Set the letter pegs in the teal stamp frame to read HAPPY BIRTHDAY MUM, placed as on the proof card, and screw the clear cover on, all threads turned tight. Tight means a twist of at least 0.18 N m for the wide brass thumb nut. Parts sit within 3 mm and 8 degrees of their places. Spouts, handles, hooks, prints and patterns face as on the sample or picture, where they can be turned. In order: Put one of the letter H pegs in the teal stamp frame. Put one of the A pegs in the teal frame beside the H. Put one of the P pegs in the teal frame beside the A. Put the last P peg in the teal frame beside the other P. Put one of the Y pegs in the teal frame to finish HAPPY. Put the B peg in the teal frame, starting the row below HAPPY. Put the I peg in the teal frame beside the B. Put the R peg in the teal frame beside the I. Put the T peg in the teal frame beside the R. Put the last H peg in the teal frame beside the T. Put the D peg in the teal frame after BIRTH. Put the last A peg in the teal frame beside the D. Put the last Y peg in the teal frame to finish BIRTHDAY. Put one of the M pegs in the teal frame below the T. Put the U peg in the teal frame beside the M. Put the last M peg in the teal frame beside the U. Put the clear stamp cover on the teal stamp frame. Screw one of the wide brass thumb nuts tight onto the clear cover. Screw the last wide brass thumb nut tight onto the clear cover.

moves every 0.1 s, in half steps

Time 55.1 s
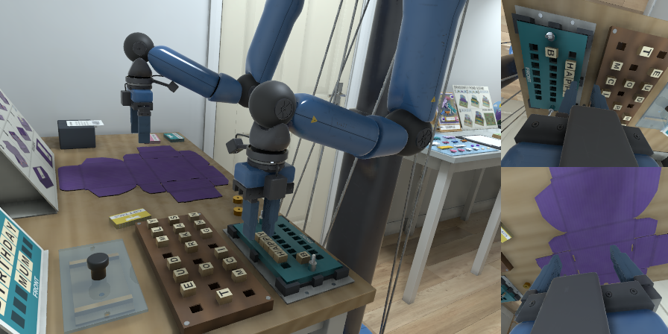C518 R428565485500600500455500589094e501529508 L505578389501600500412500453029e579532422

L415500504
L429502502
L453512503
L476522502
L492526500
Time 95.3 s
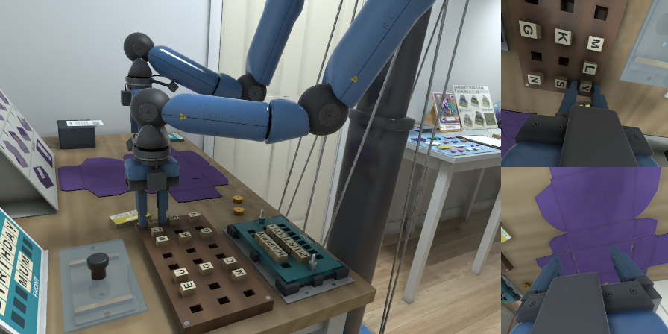C518 R428565485500600500455500589094e501529508 L455589411500600500412500453029e534524416

hold
L500500500
L500500500500500500471
hold
hold
hold
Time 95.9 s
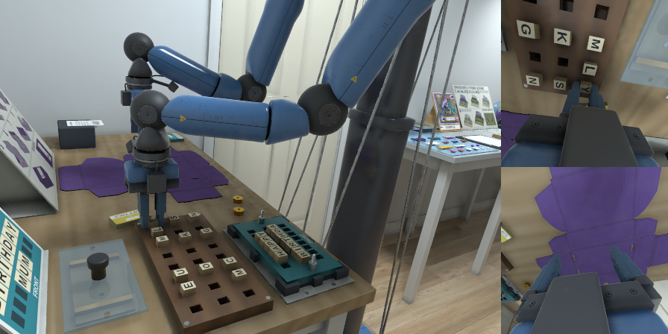C518 R428565485500600500455500589094e501529508 L455590411500600500412500453019e534524416

hold
hold
L500496500
L500476500
L502456501
L517442502
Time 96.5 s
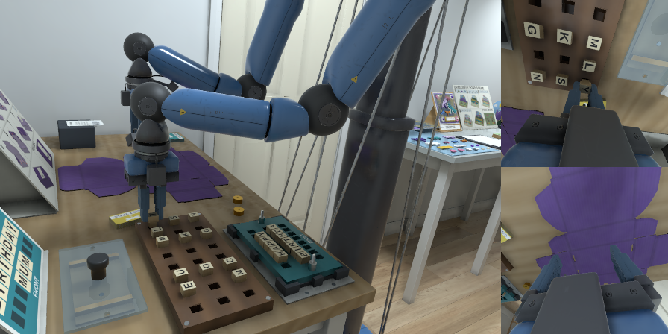C518 R428565485500600500455500589094e501529508 L455585411500600500412500453019e535524416

L538438503500500500500
L569460506
L594484509
L607498508
L607502508
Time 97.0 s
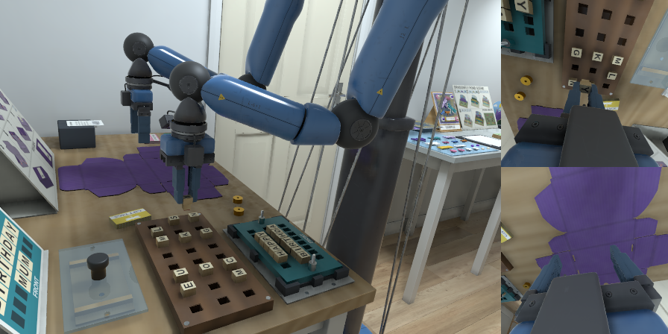C518 R428565485500600500455500589094e501529508 L474575412499600500412499453019e553530417

L607502510
L607502510
L605502510
L601500509
L586502506
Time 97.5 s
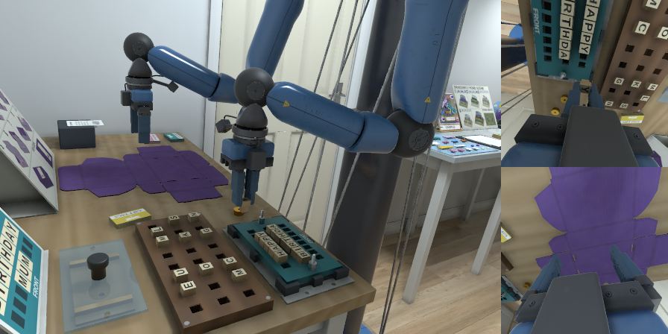C518 R428565485500600500455500589094e501529508 L503576415500600500412500453019e582532419

L569508504
L542518504
L521528501
L508532500
L500530500
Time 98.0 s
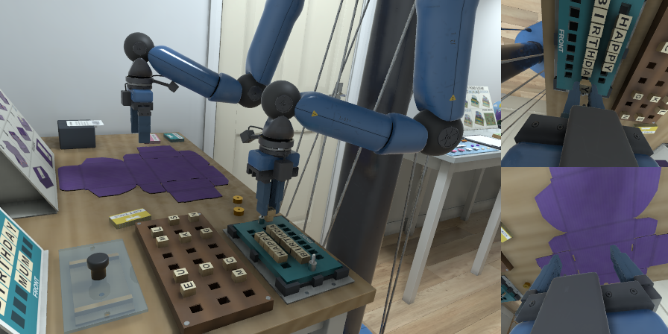C518 R428565485500600500455500589094e501529508 L514581416500600500412500453019e593530419

L498518500
hold
hold
L500508500
L500520500
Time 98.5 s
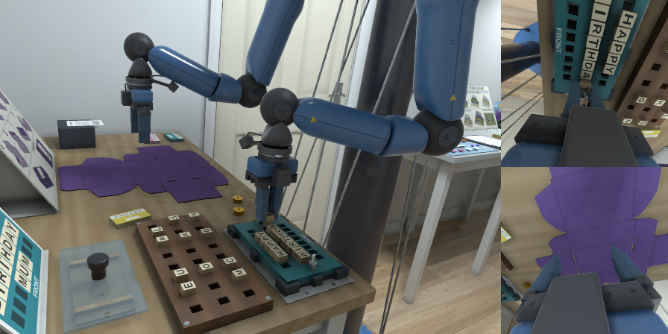C518 R428565485500600500455500589094e501529508 L514584416500600500412500453019e593530419

L502524500
L502522501500500500510
L500512502
hold
hold
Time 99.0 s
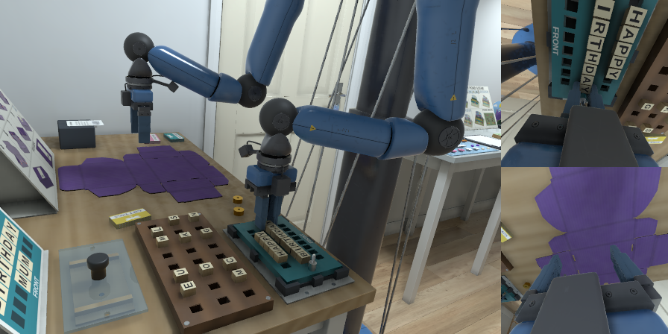C518 R428565485500600500455500589094e501529508 L514589416500600500412500453019e594530419

hold
hold
hold
hold
L500478500
L495456497
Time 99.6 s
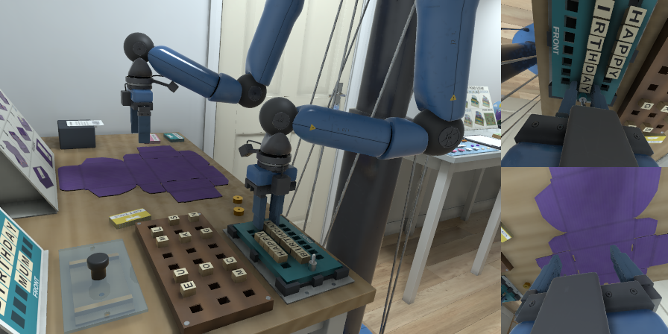C518 R428565485500600500455500589094e501529508 L514587416500600500412500453029e594530419

L473450488
L445458478
L422476467
L406492460
L402500459
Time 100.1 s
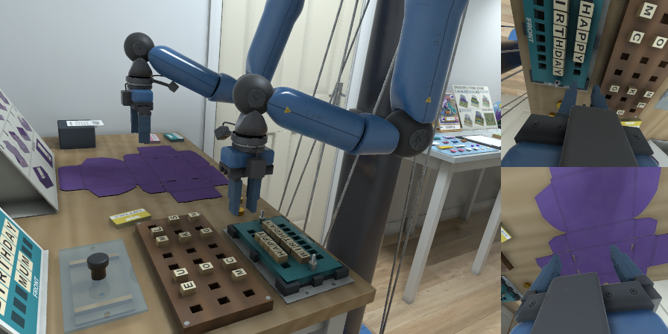C518 R428565485500600500455500589094e501529508 L498578409500600500412500453029e576533419

L402500459
L403498461
L404498461
L411498463
L422500467
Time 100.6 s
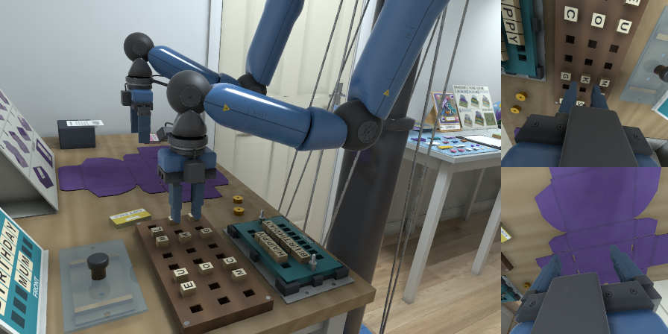C518 R428565485500600500455500589094e501529508 L471578398501600500412501453029e549529414

L445510478
L471520488
L489528496
L500528498
L502516500
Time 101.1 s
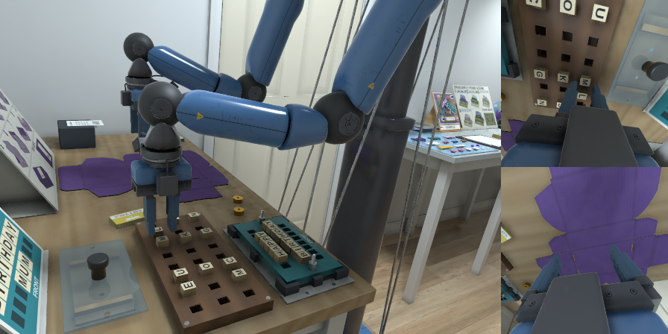C518 R428565485500600500455500589094e501529508 L463584395500600500412500453029e541527412

hold
hold
L500510500
L502520500
L502522501
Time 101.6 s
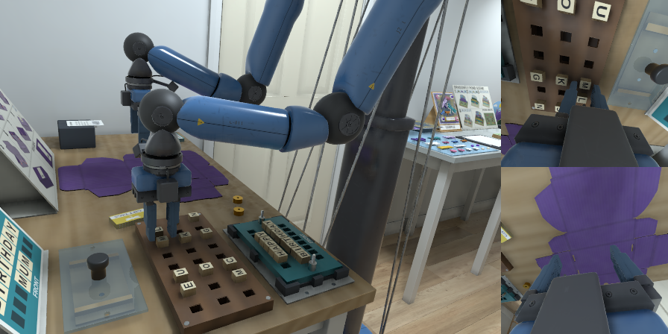C518 R428565485500600500455500589094e501529508 L463587395500600500412500453029e541527412

L500520502
L500512500
hold
hold
L500500500500500500471
hold
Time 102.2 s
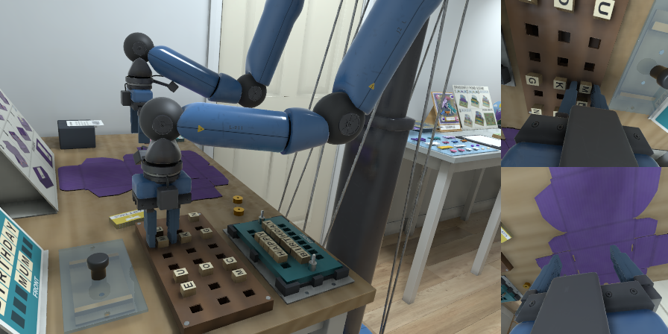C518 R428565485500600500455500589094e501529508 L463590395500600500412500453029e541527412

hold
hold
L500496500
L500478500
L502456501
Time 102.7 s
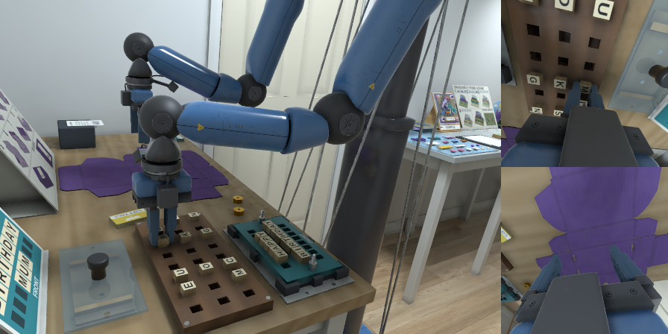C518 R428565485500600500455500589094e501529508 L463589395500600500412500453019e541527412

L515440503
L532436505
L562458508
L589484512
L604498514
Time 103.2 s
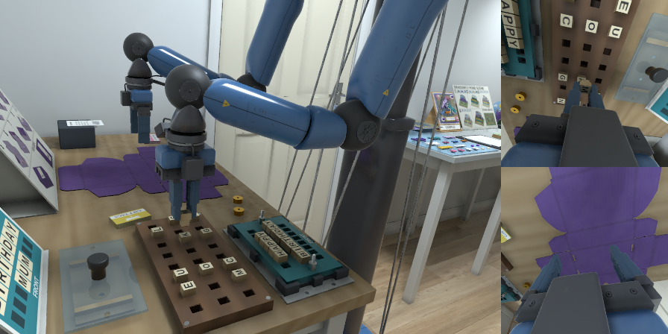C518 R428565485500600500455500589094e501529508 L476576397500600500412500453019e553530414

L604500514
L604500514
L602500515
L602502515
L602502513
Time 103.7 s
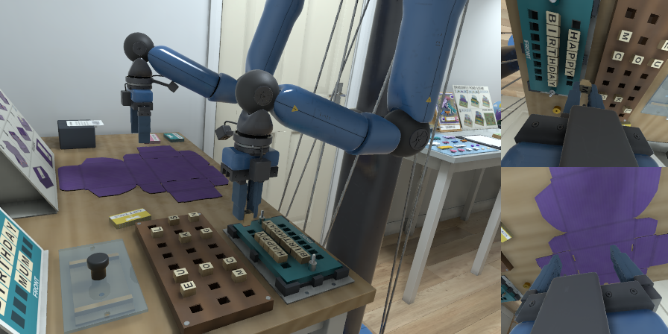C518 R428565485500600500455500589094e501529508 L504576401500600500412500453019e580532420

L602500513
L598500514
L583504511
L562508510
L536518506
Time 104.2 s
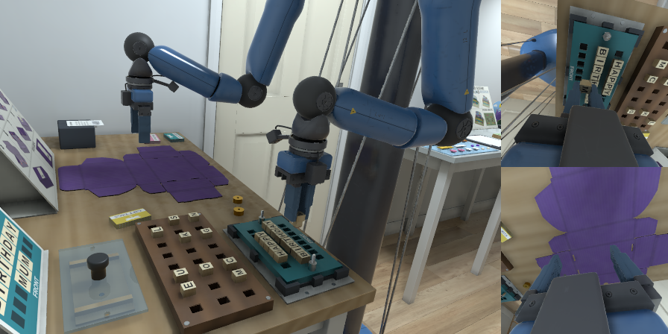C518 R428565485500600500455500589094e501529508 L528576404500600500412500453019e604527428

L519528502
L506532501
L502530500
L500516500
L500504500
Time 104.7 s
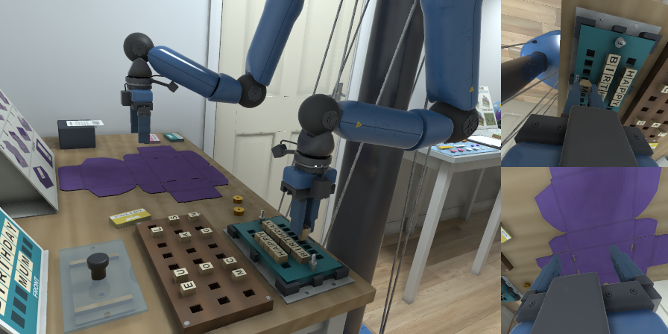C518 R428565485500600500455500589094e501529508 L531584404500600500412500453019e606525430

hold
hold
L499508502
L499518502
L500524502
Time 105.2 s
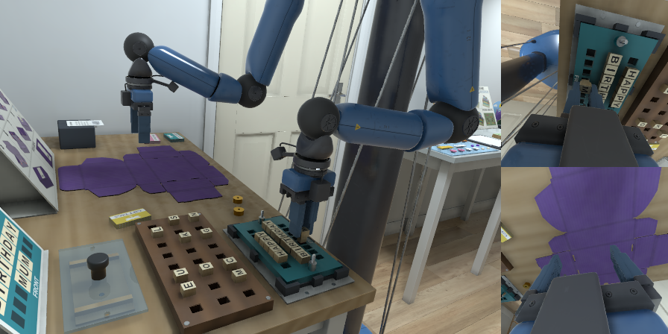C518 R428565485500600500455500589094e501529508 L531586405500600500412500453019e606525429

L500522500500500500510
L500514502
L500504500500500502500
hold
hold
